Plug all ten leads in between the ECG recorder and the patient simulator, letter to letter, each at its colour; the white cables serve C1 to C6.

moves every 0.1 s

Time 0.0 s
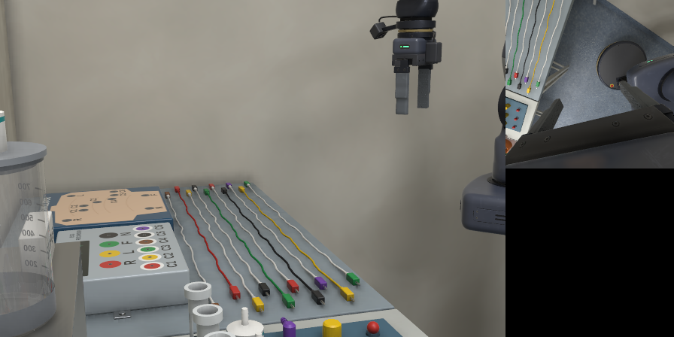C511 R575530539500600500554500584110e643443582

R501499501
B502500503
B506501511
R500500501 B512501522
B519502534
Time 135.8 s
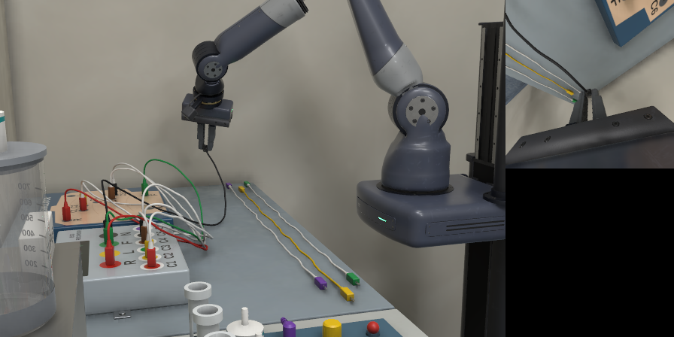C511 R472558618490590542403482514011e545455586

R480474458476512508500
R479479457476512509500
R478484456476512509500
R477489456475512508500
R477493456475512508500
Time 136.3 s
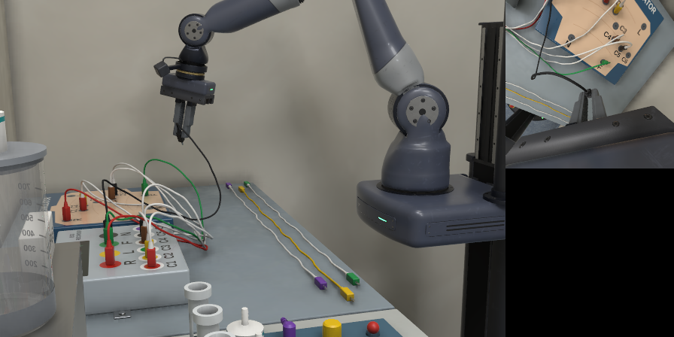C511 R460548594480598502412481544011e548453586

R478495457476512508500
R478497457476512509500
R478504457475512509500
R480514460475512508500
R486529472478510507500
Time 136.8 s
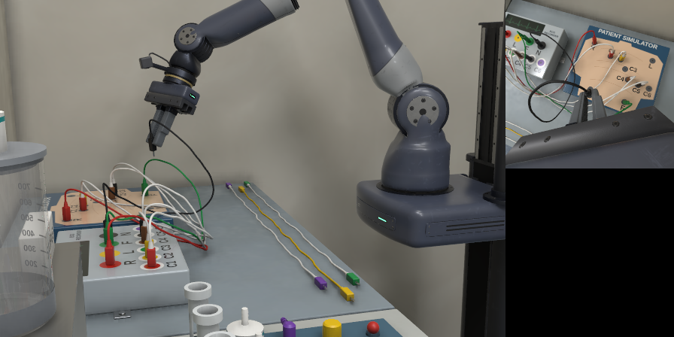C511 R448551571462586466426494567011e544455585

R492541484482509506500
R497544495490506504500
R500540501
R502532502499501500500
R502522501
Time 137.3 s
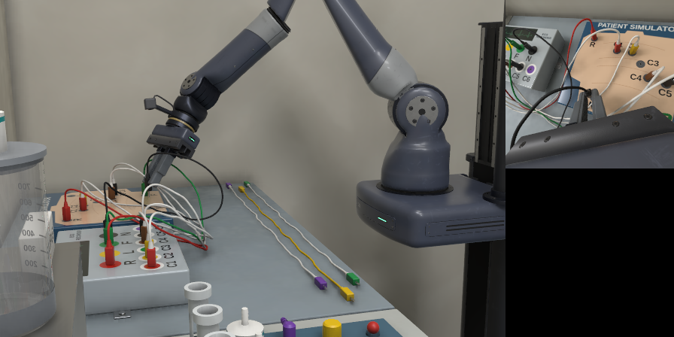C511 R447571569455579458432500573011e532463587

R501512501
hold
hold
hold
hold
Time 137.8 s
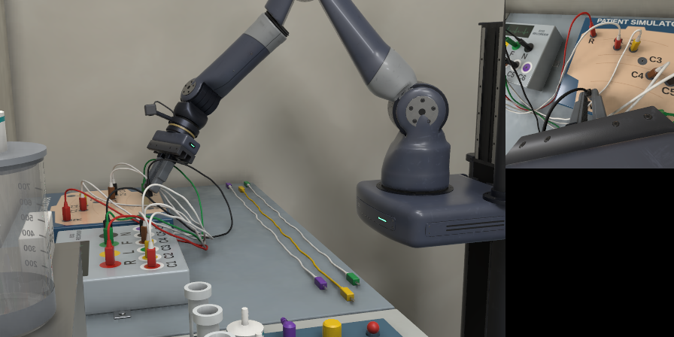C511 R447573569455579458432500573011e531465587

hold
hold
hold
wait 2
R501503500
R501507500
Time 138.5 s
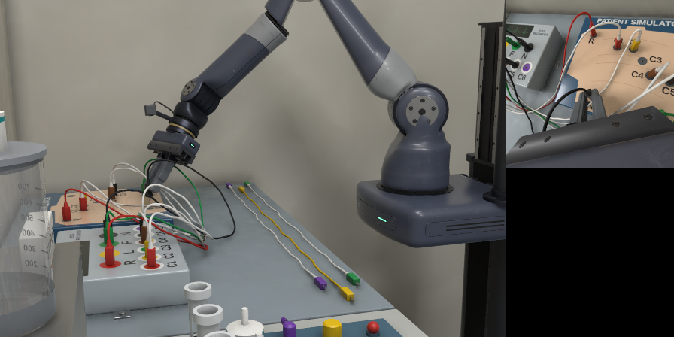C511 R447574569455579458432500573011e530465587

R501509500
R501510501
R501512501
R502514500
R502513500
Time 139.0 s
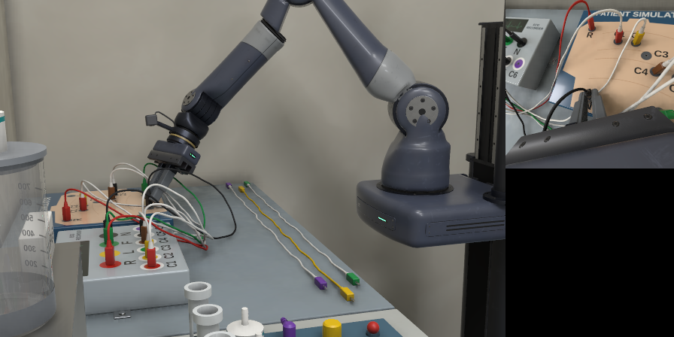C511 R447579569454579458432499573011e527468588

R502513500
R502511500
R502510500
R502504500
R502498500
